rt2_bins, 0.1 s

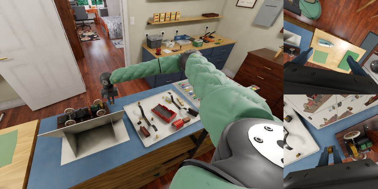R 791 -223 136, -1 -1 -100, 33 94 -1, 15. L 470 651 655, 0 0 -100, 0 100 0, 110. Base. Head -34 41. Camera 132 -43 789, 62 -42 -66, -56 -83 1

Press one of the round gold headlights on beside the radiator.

0 137 141 124 127 128 140 239 128 128 128 128 128 128 0 128 128 128 128 128
